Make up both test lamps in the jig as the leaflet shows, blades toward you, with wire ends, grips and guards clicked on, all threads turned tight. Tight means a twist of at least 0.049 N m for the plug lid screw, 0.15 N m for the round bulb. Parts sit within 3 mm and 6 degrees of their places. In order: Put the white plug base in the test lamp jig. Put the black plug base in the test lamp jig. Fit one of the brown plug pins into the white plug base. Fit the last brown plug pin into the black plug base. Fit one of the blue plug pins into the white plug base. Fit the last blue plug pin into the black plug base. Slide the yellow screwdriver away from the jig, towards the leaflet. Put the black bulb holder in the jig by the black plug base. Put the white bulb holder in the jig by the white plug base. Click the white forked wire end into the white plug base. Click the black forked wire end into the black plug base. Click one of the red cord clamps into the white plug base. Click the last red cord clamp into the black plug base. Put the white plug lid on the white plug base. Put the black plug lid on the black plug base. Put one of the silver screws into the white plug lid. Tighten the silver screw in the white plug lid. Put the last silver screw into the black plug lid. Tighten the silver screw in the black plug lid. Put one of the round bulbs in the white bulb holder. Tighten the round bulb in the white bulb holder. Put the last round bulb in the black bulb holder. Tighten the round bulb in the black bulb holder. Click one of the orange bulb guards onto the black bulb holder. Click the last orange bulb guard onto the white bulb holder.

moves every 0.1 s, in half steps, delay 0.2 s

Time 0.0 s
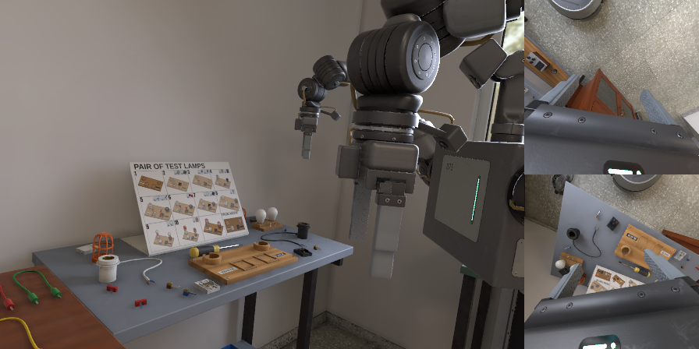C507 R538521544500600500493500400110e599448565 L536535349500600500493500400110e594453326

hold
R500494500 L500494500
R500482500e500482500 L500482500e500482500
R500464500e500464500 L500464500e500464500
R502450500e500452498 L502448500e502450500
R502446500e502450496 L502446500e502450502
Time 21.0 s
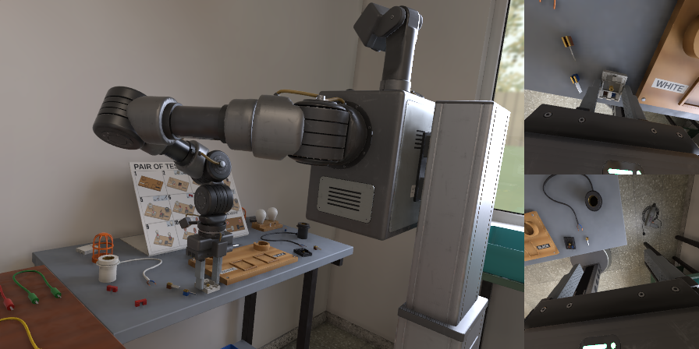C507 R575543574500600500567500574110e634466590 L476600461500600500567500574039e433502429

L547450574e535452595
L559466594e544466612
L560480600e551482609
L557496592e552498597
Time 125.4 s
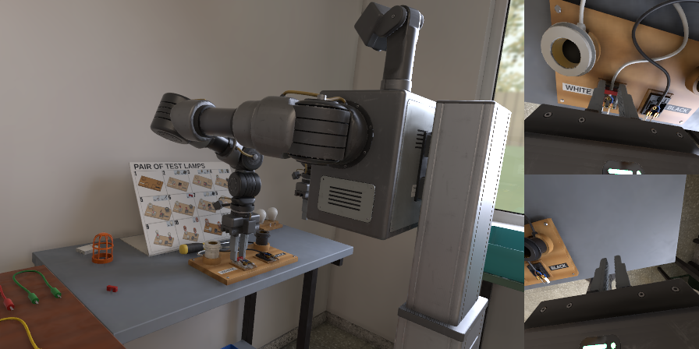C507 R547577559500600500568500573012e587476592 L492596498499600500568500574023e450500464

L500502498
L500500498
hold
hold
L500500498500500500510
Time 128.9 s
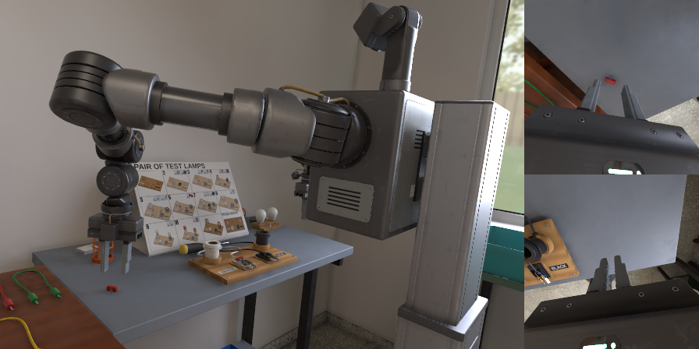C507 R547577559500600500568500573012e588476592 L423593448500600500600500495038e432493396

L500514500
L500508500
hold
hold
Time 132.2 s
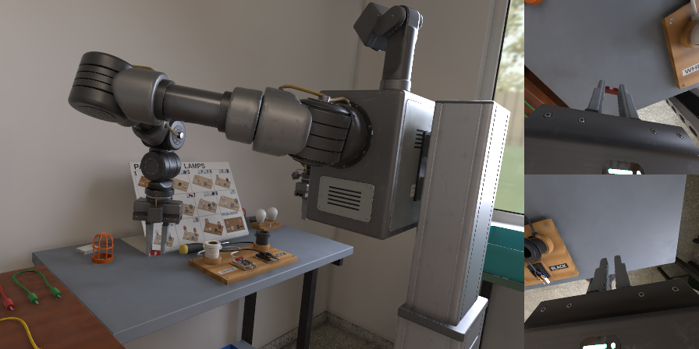C507 R547577559500600500568500573012e587476592 L445583466500600500600500510023e431490412

L592494574500476500500e528478612
L592494574500476500500e536476613
L592492572500476500500e539486606
L592492570500476498500e546494600
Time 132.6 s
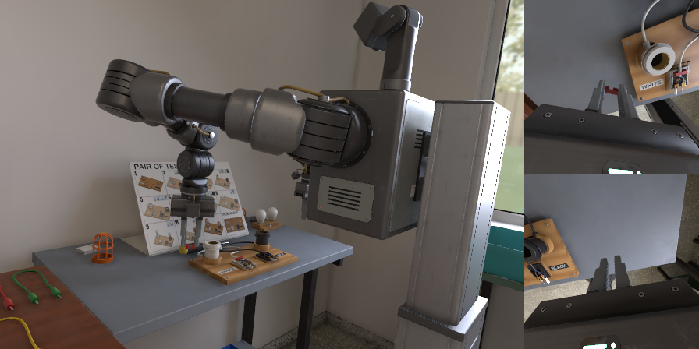C507 R547577559500600500568500573012e587476592 L463582479500600500596500526023e435488432

L590494570500476498500
L590494572502476500500
L592494572502478500500
L592496572500478500500e571490592
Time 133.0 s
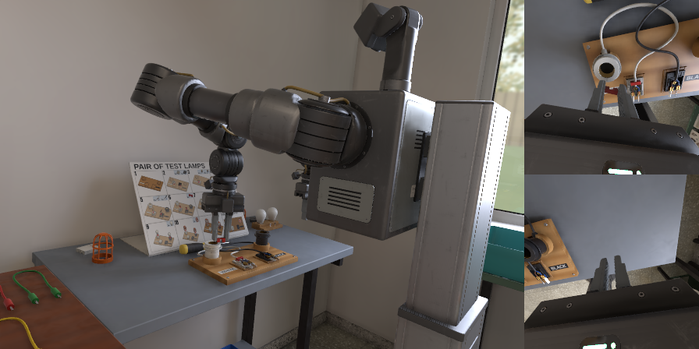C507 R547577559500600500568500573012e588476592 L483581496500600499590500544023e447486458

L590504570500476500500e580484589
L577520560500476500500e573502576
L563536548502476500500
L539544529502476500500
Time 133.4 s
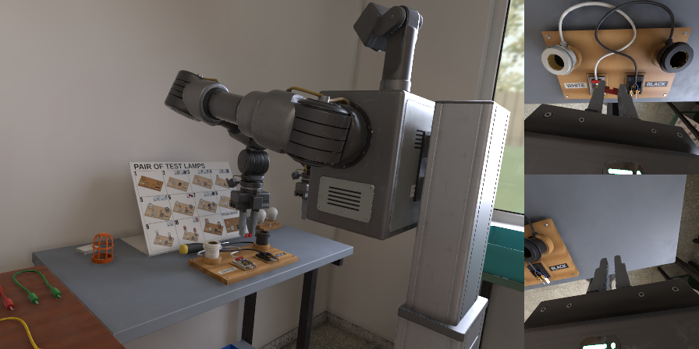C507 R547577559500600500568500573012e587476592 L499580508500600499583501556023e458485472

L520542515502478500500
L505532505500482498500
L502522502500486498500
L500512500
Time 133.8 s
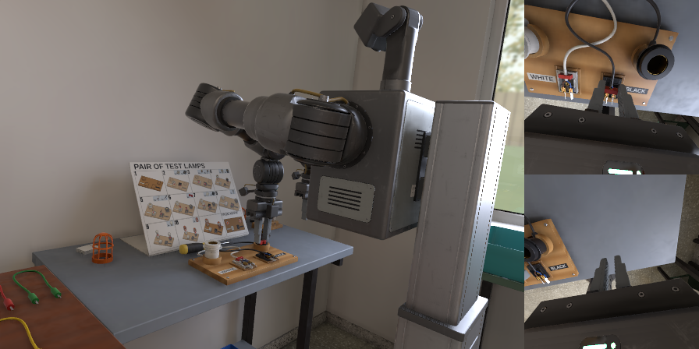C507 R547577559500600500568500573012e587476592 L508589515500600500571500570023e467493481

L500508500
hold
hold
L500500498
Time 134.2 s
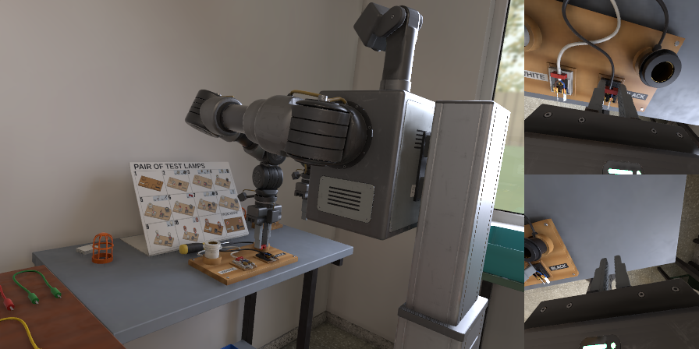C507 R547577559500600500568500573012e587476592 L508591516500600500568500573023e467495481

hold
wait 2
L500506498500498500500
L498512498
L498516498
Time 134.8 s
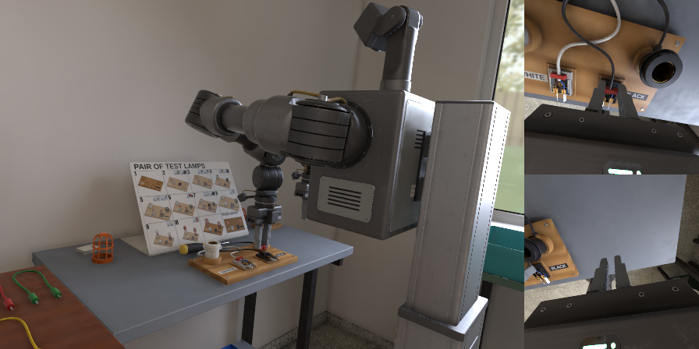C507 R547577559500600500568500573012e588476592 L508592515500600500568500573023e467495481

L500516500
L502518500
L500518500
L500514500
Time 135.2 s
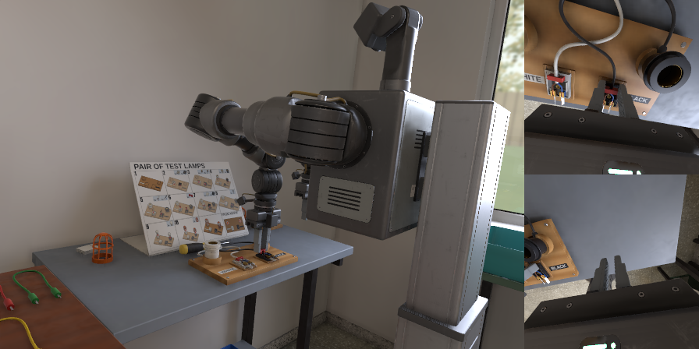C507 R547577559500600500568500573012e588476592 L508595515500600500568500574023e466497481

L500516500
hold
hold
L500506500
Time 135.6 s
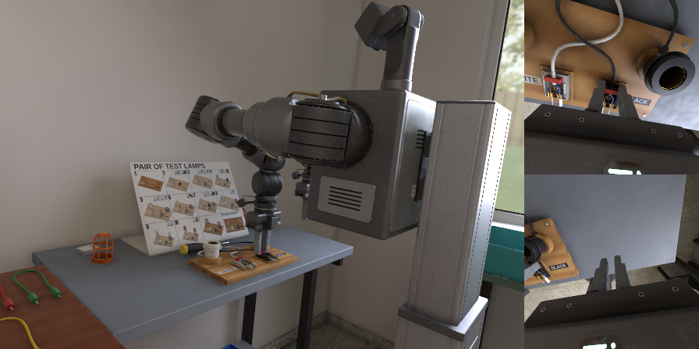C507 R547577559500600500568500573012e587476592 L508596515500600500567500574023e467498481

L500500500
hold
hold
hold
L500500500500500500510
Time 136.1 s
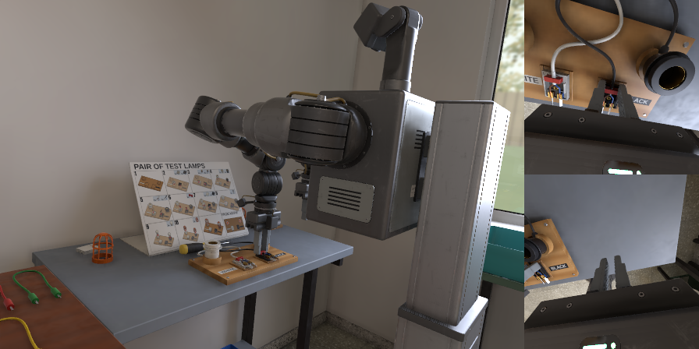C507 R547577559500600500568500573012e588476592 L508596515500600500568500574023e467498481

hold
hold
hold
hold
hold
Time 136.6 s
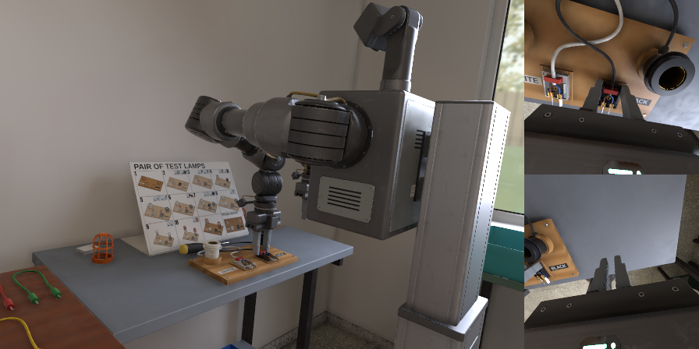C507 R547577559500600500568500573012e588476592 L508596515500600500567500574033e467498482

L500474500
L500448500
L500430500
L500434498
L500446498
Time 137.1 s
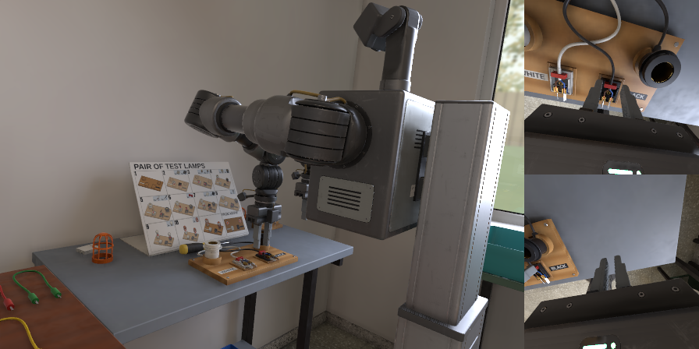C507 R547577559500600500568500573012e588476592 L508589515500600500568500574033e466495481

L498464498
L498482500
hold
hold
